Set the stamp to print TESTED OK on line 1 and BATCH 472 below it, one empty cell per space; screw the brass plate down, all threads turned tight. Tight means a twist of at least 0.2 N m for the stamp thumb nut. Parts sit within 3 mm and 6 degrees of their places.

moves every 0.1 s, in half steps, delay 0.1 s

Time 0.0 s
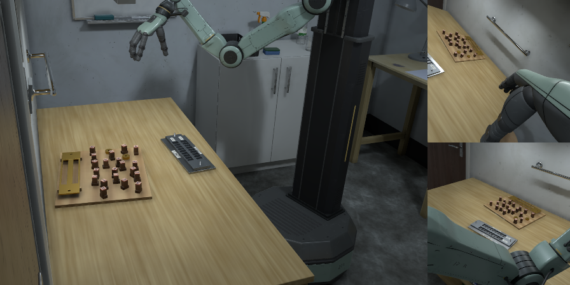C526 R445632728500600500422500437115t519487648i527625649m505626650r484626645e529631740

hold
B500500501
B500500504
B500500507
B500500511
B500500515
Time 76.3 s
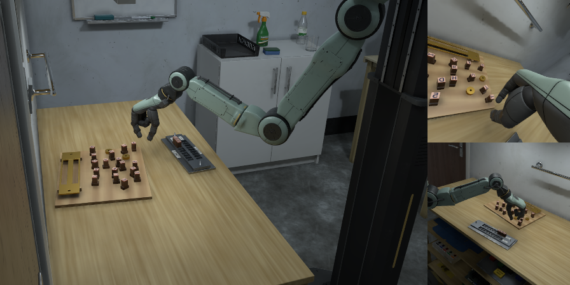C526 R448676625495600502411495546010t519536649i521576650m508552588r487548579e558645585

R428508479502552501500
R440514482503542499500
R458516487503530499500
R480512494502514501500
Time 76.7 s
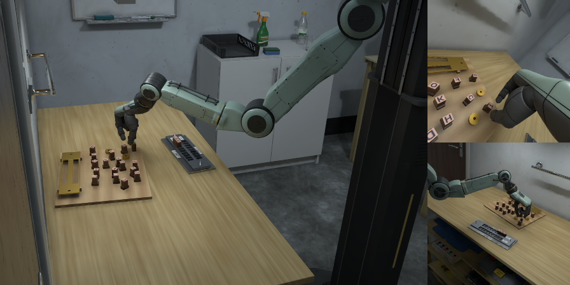C526 R434678621497600504432495574009t519536649i521576650m508552590r487549580e544637581

R497506498
R503502499
hold
hold
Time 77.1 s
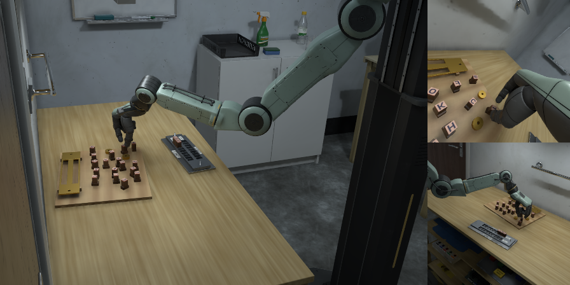C526 R433679621496600505435494576010t519536649i521576650m508552590r487549580e541635580

hold
hold
R501512503500502500500
R501522503
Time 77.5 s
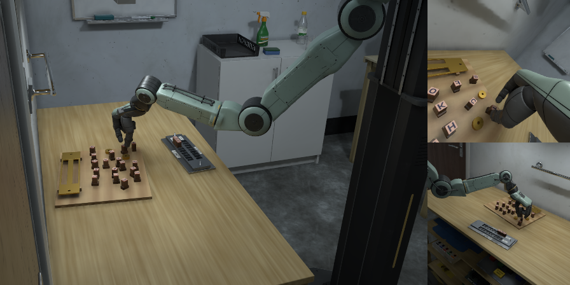C526 R433680621496600505435494576009t519536649i521576650m508552590r487549580e541636580

R501520503
R500512500
hold
hold
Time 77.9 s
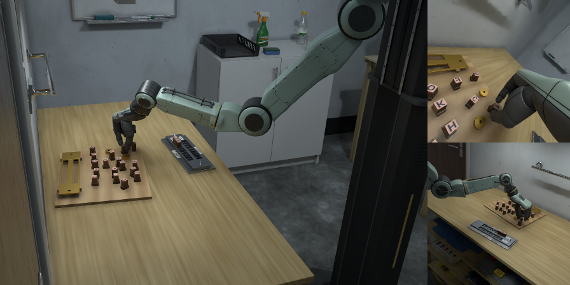C526 R433683621496600505436494576010t519536649i521576650m508552590r487549580e541636580

hold
Rt500503500i500498500
Rt500505500i500496500
hold
Rt500504500i501496500
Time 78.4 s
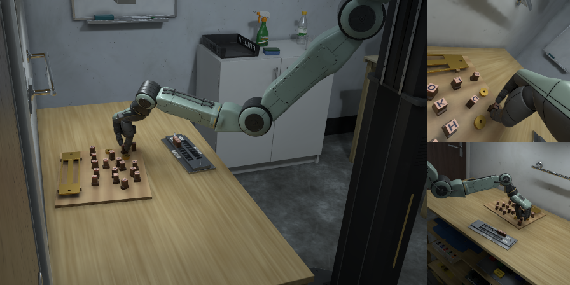C526 R433683621496600505436494576005t520539649i521574650m508552590r487549580e542636580

Rt500504500i501496500
Rt500499500i500499500
Rt500503499i500497499m500500499r500500499
Rt501507498i501493498m500499496r500500496
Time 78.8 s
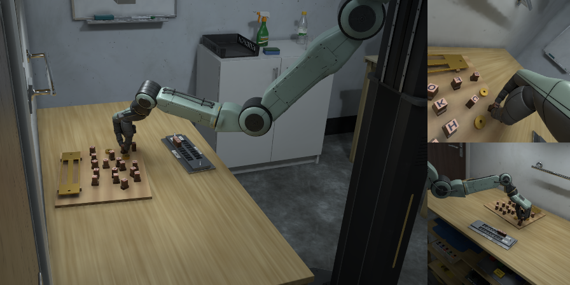C526 R433683621496600505436494576003t519540649i521572650m508552590r487549580e542636580

R500490500i501494498
R500472500500498500500t501508498i501494498m500500496r500500496
R500462500500484500500i501494498m500500496r500500497
R500466500500460500500m500500496r500500497
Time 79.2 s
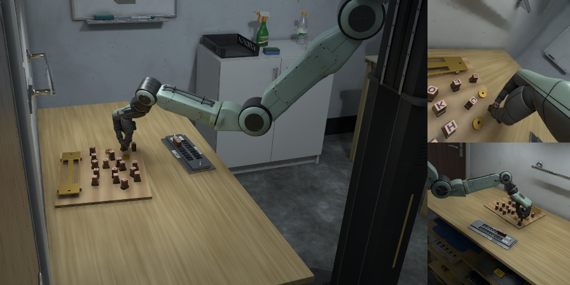C526 R432679621496600505434494575001t520541649i522571650m508552585r487549575e541636580

R502474501500444500500m500500496r500500497
R499480502500438500500m500500496r500501497
R499486502498438499500
R499498502497438501500m500500496r500501497
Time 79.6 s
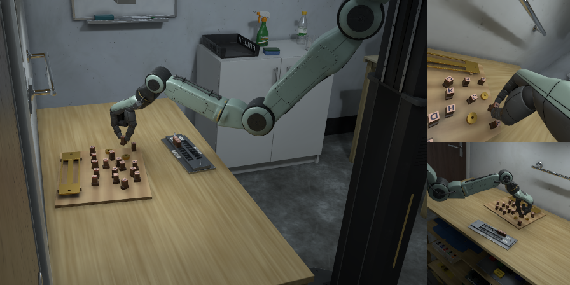C526 R433674621495600504409494542001t520541649i522571650m508552580r487549571e545637585

R499514502499438502500
R499524502499440502500m500501498r500501497
R500530500497450501500
R502534501497464501500m500502499r499502499
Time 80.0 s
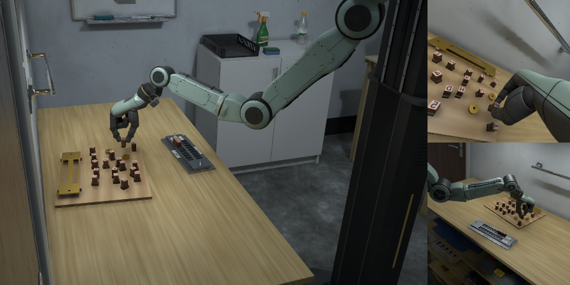C526 R432678621494600501400494498001t520541649i522571650m508553577r487550568e544635592

R502528501499480502500
R501518503
R499510502500500500500
R501506498
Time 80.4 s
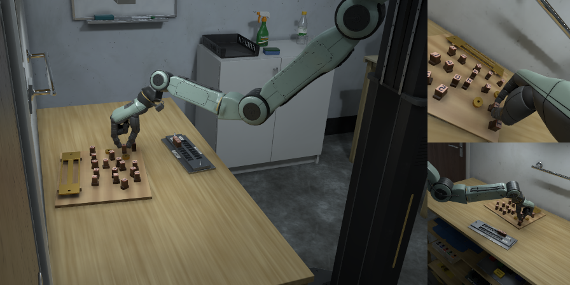C526 R432683621494600500401494485002t520542649i522571650m508554576r486552568e543633595

R499504497
hold
hold
Rt501506499i500495499
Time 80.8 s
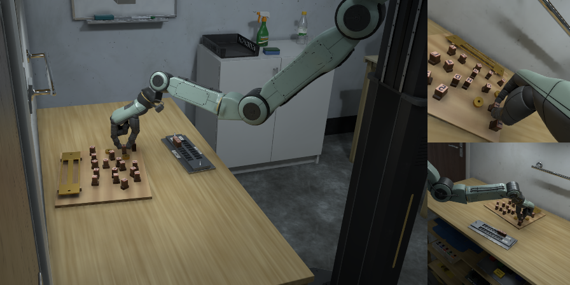C526 R432684621494600500401494485002t520542649i522571650m508554576r486552568e543633595

Rt500502499i500498499
Rt500499500i500501500
hold
Rt500499500i500501500
Rt500499500i500501500
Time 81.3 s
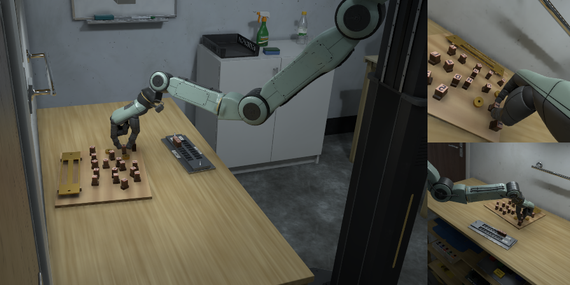C526 R432684621494600500401494485004t519540649i521573650m508554576r486552568e543633595

Rt500497500i500503500
hold
Rt500497500m500500502r500499503
Ri499501500m500498508r500499506
R500498500i499501500m500499505r500499506
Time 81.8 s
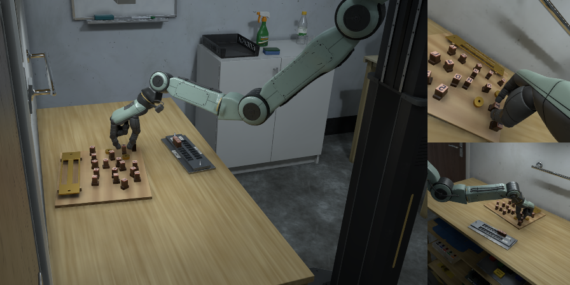C526 R432684621494600500401494485009t519537649i521575650m508554576r486552568e543633595

R500486500500504500500m499499508r500499506
R500474500500510500500m499500506r501498505
R501476498500528500500m500500506r501498505
R501484498500548500500
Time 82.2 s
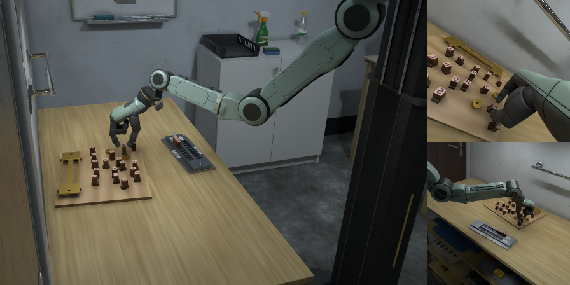C526 R432681621494600500401494489009t519536649i521577650m508552585r486550576e543634594

R501488498500558500500m500500502
R499490497500560500500
R498490499501560498500
R500490500501562498500m500500501
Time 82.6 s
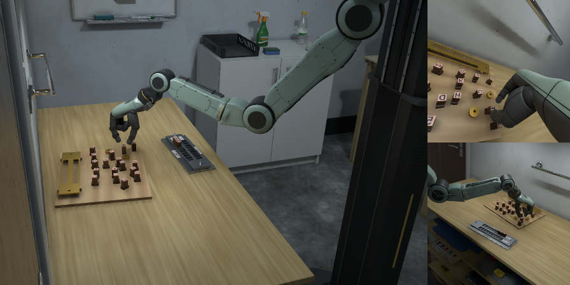C526 R433678621494600501404494529009t519536649i521577650m508552589r487549579e546637588

R500490500503562499500
R499496497503564499500
R499500497501564498500
R498504499501566498500
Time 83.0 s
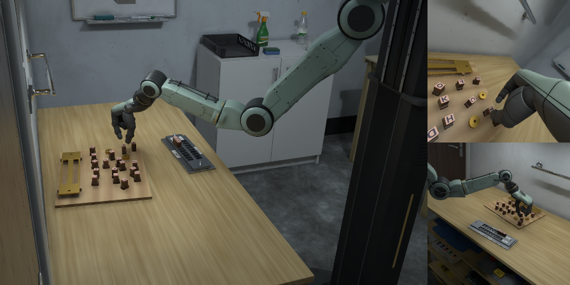C526 R433676621496600504428494569009t519536649i521577650m508552590r487549579e542636581

R500510500501568498500
R500510500501560498500
R498508499501548498500
R498508499501530498500
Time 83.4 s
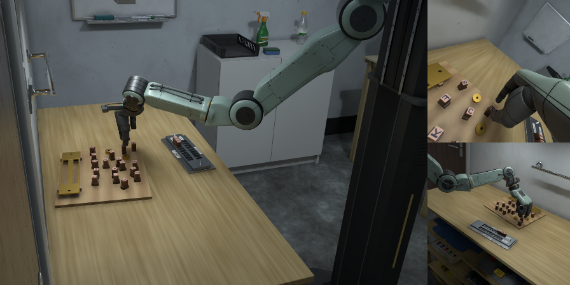C526 R433678621498600505469495595009t519536649i521577650m508552590r487549579e532628578

R500506500500512500500
R503504499500504500500
hold
hold
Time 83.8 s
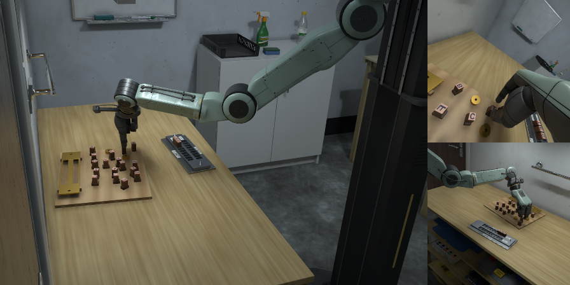C526 R433679621499600506483494598009t519536649i521577650m508552590r487549579e528624577

hold
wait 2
R499512502
R497522501
R498520499
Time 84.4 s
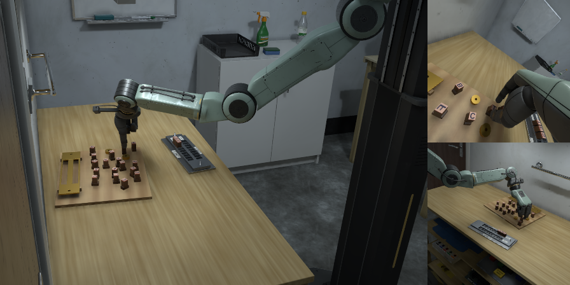C526 R433680621499600506483494598009t519536649i521577650m508552590r487549579e528624577

R498510499
R500504500
hold
R502500501
